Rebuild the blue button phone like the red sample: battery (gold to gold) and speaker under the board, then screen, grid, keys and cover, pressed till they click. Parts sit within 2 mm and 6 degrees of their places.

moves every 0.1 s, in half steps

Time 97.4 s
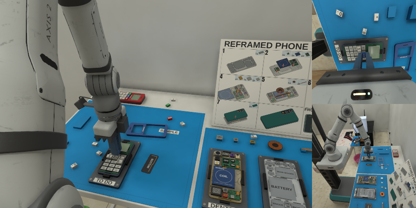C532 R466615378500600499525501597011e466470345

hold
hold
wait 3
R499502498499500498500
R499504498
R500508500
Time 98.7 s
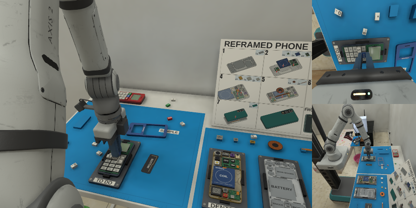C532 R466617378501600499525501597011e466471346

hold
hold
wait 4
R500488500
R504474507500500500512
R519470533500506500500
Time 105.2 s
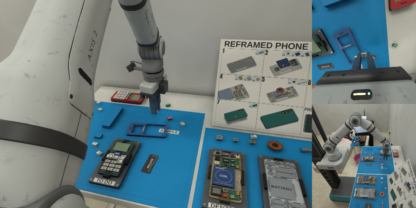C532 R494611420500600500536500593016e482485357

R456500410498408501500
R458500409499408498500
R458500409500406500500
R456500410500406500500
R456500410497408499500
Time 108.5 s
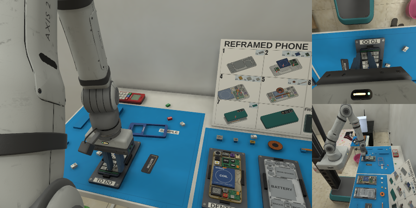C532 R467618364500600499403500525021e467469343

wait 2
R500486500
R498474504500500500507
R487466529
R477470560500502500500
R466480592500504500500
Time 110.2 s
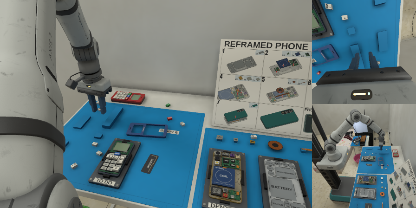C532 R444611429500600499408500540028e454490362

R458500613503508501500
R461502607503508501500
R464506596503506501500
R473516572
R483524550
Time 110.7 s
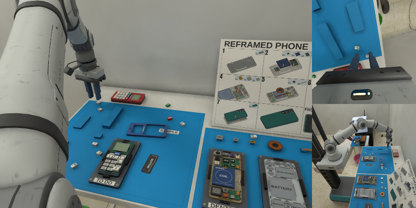C532 R434613454500600499411500545028e449512373

R492526526
R497524511
R499516503
R500510500500502500500
R500506500
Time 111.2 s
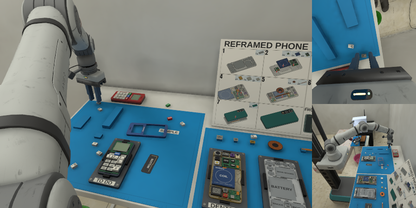C532 R433618458500600500411500545028e449520375

hold
hold
hold
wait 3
R503504505
R507508512500502500500
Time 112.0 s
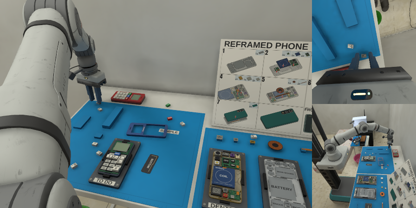C532 R433619458500600500411500546028e449521375

R510514513500504500500
R509516511500506500500
R504514507
R501510502
R500504500
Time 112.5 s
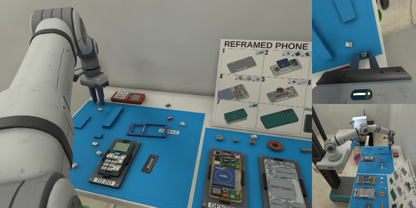C532 R435623460500600500413500548028e449526377

hold
R500500500500500500485
hold
hold
hold
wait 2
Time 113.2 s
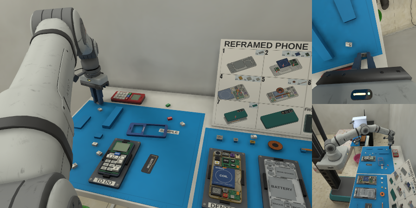C532 R435623460500600500413500548016e449526377

R500484500500500500496
R500468496500502500500
R506448478500514500500
R511442456500532500500
R519454433500558500500
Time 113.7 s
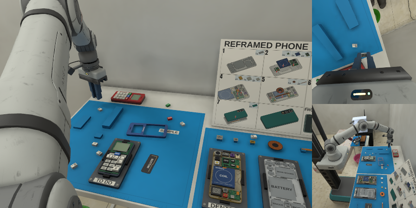C532 R436613455500600500421500561016e450514374

R524478414500580500500
R526494406500592500500
R526498406498596501500
R526500406498596501500
R526502406497596499500
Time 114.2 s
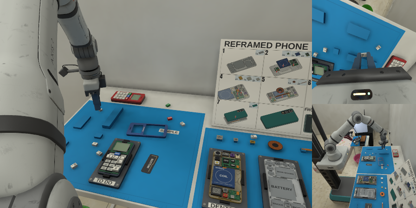C532 R443611431500600501491499600016e453492363

R526500406497596499500
R525500409498598501500
R525500409500598500500
R525500409498596501500
R524500407498596501500
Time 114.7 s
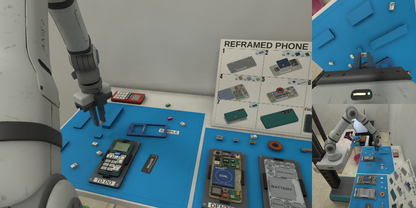C532 R449611407500600500570500572016e456479353

R525500409498596501500
R525500409497596499500
R525500409497596499500
R527500408500590500500
R525500409500582500500
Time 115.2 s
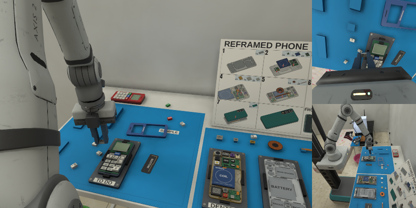C532 R456611383500600500600500497016e459470344

R521504418498558501500
R518510432498534501500
R512514453
R509516472499504498500
R505514488
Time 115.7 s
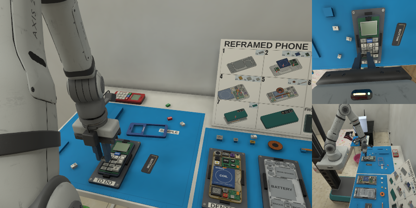C532 R459614370500600499597500475016e461467340

R501512497
R500508500
hold
R500502500
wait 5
R500502500
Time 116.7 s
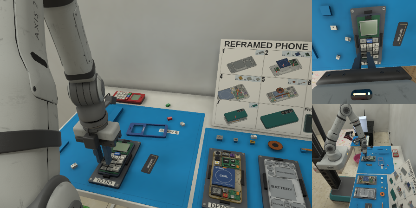C532 R459616370500600499597499475016e461468342

R500508500
R500512500
R500510500
R500506500
hold
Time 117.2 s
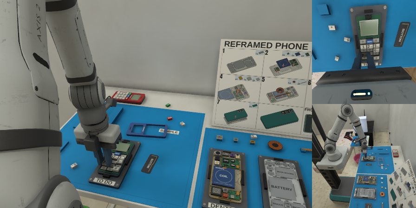C532 R459618370500600499597499475016e461470344

R500502500500500500510
R500500500500500500505
hold
hold
hold
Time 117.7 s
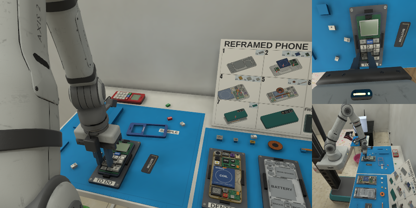C532 R459618370500600499597499475021e461470344

hold
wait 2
R500486500
R507474500500500500507
R535466507
R567470516
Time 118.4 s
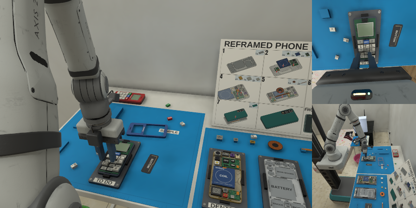C532 R463613371500600499597499475027e463467341

R600480527500498500500
R616492531500496500500
R624498533500496500500
R626500532499496498500
R628500531501494497500
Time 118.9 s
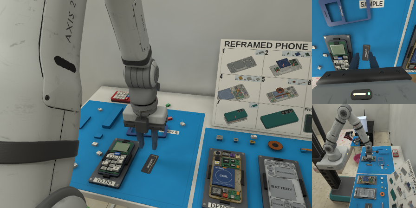C532 R493611378500600499598500478028e481468340

R626500532502494499500
R626500532502494499500
R626500532499494498500
R626500532499494498500
R624500533500494500500
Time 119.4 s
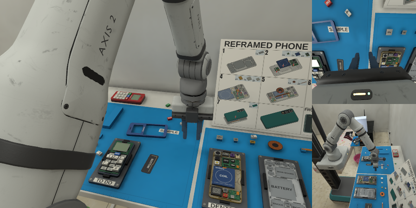C532 R525611387500600499599500484028e499474342

R624500533502496499500
R624500533502496499500
R626500532501494497500
R623500532499494498500
R618502530500496500500
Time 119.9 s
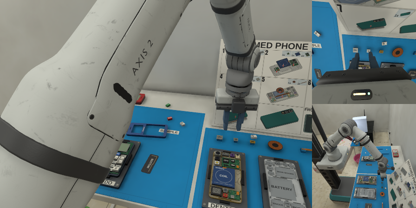C532 R557612395499600499599500488028e515486343

R607504528502496499500
R585514522
R560522516
R534528510
R515526505
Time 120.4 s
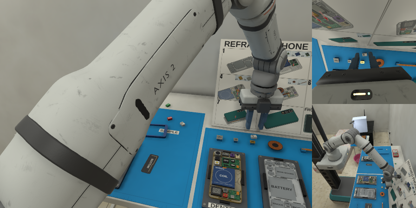C532 R574617400500600500599500490028e525499345

R503518501
R497512499
hold
R500504500
hold
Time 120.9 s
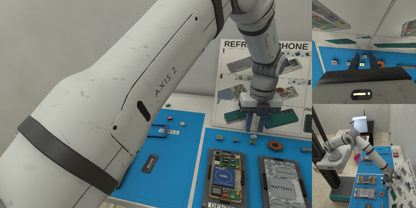C532 R574619400500600500599500490028e526501346

hold
hold
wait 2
R498502492
R498506485500498500500
R499512482500496500500
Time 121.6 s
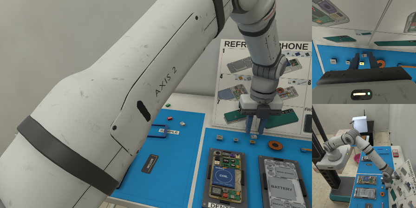C532 R574620398500600500600500490028e526500346

R499518487500496500500
R498516492
R500510496
hold
hold
R500500500500500500485
